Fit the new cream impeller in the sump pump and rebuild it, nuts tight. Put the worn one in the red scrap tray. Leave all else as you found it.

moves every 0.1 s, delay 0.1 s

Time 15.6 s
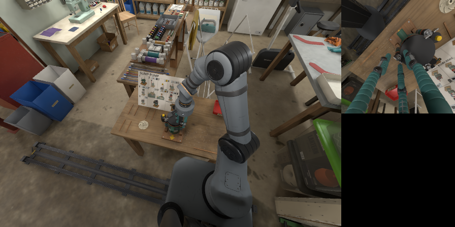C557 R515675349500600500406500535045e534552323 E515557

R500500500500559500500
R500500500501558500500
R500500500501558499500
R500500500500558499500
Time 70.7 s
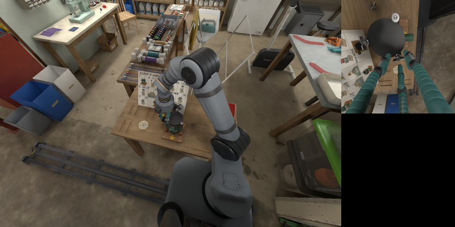C557 R490675356500600499531499405044e518558327 E515557

R500500500501558500500
R500500500500559500500
R500500500500559500500
R500500500500559499500
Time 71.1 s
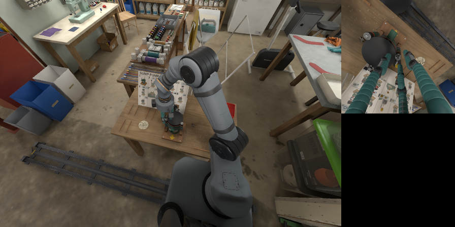C557 R490675356500600499446499416044e517557327 E515557

R500500499500558499500
R500500500501559499500
R500500500501558500500
R500500500501558500500e502500499
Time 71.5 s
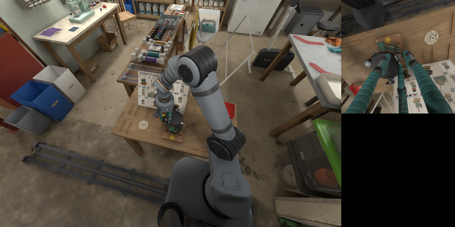C557 R490675356500600500401500487044e516557327 E515557

R500500500500558500500
R500499500500558499500
R500499500500558499500
R499500500501559499500
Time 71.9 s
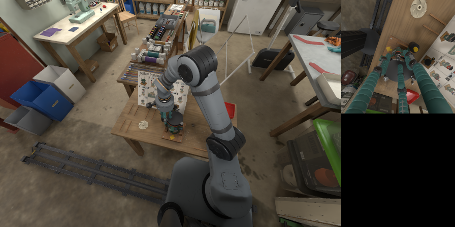C557 R490674356500600499426501567044e515556327 E515557

R500500500501559500500
R500500500501558500500
R501500500500558499500
R501500500500554499460
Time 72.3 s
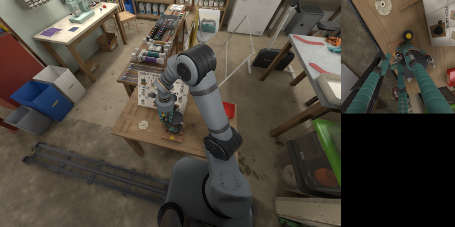C557 R490674356500600500504500600044e514555327 E515557

R500500500500534500460
R500500500500512500460
R501500500500502500460
hold
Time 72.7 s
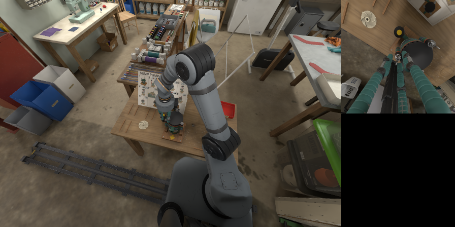C557 R490674356500600499544501590029e514555327 E515557

hold
hold
hold
hold
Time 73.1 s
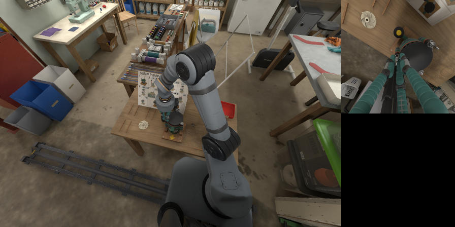C557 R490675356500600500544500590016e514555327 E515557

hold
hold
hold
R500500499500475500500
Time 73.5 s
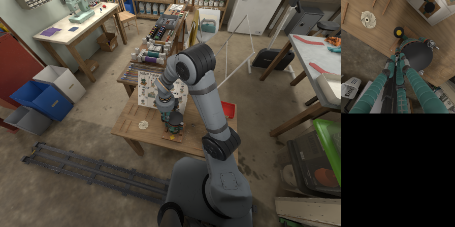C557 R490675356500600500544500590015e514555327 E515557

R500500499500451500500
R500499499500442500500
R500499499500441500500
R500499499499440500500
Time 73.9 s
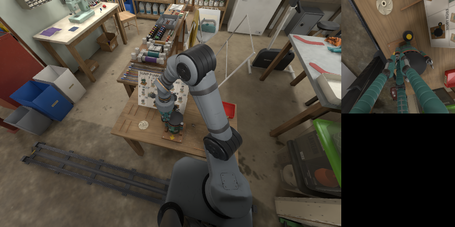C557 R490674356500600500479500598015e515555327 E515557

R501499500499441500500
R501499500499441501500
R501499500500441501500
R501498500499441501500
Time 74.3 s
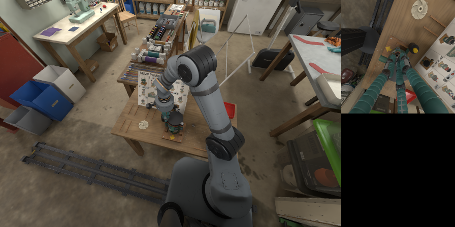C557 R490674356500600500411500546015e516556327 E515557

R501498501499441501500
R501498501500441501500
R501498501500441501500
R501498501499441501500
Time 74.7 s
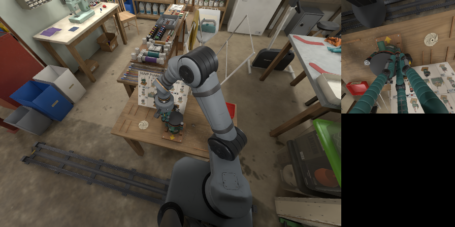C557 R489674355500600500408500461015e516557327 E515557

R501498502499441501500
R501498502500441501500
R500497502500440501500
R500497502500440501500
